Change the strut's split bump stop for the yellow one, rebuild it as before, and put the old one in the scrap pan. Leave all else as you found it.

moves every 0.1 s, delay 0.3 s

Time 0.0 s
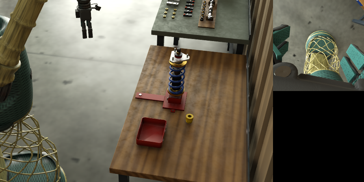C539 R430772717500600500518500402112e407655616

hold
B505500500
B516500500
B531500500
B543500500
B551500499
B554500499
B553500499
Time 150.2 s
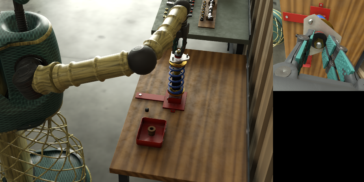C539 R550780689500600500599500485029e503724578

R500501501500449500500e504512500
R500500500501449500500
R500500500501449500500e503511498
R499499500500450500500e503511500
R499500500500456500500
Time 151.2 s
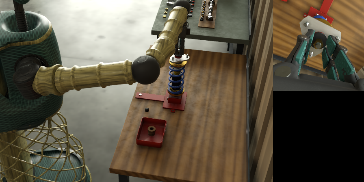C539 R549780689500600500492500600029e506735577

hold
R500500500500500500471
hold
R500499500
hold
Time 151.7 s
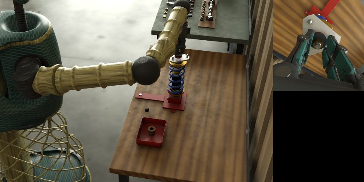C539 R549780689500600500483500598029e506735577

R499499501500502500500
R499499501500517500500e500499501
R499499501500537500500
R499499500500548500500e498492500
R499499500500550500500
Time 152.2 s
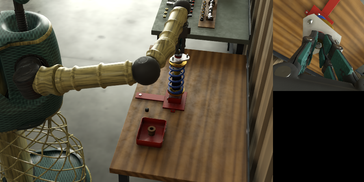C539 R550780689500600500488500599015e506734577

R499499500499550500500e497491501
R499499500499550500500
R499499501500550500500e498491502
R499499500500550500500
R499499500500550500500e497490501
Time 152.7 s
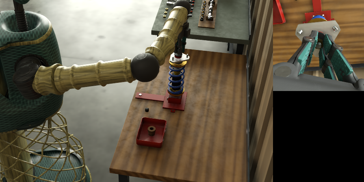C539 R550781689500600500570500571015e504729578

R499499500499550500500
R499499500499550500500e497490502
R499499500499550500500
R499499500500550500500e496487502
R499499500500552500500e496488503
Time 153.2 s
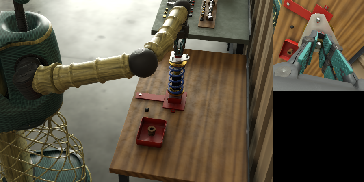C539 R550781689500600500599500483015e502723578

R499499500499552500500
R499499500499552500500e494485503
R499499500500553500500e495487503
R499499500500553500500e494485504
R499499500499553500500e494485505
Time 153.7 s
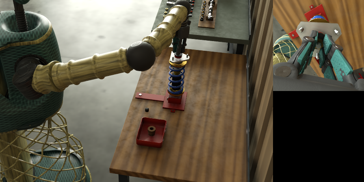C539 R550781689500600500541500409015e500716580

R499499500499553500500
R499499500500552500500e492482506
R499499500500553500500e493484507
R499499500499553500500e492483508
R499499500499552500500
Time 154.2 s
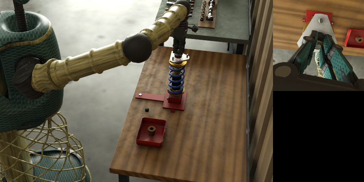C539 R550781689500600500445500417015e496707582

R499499500500552500500e490481510
R499499500499553500500e490482510
R499499500499546500500
R499499500500526500500
hold
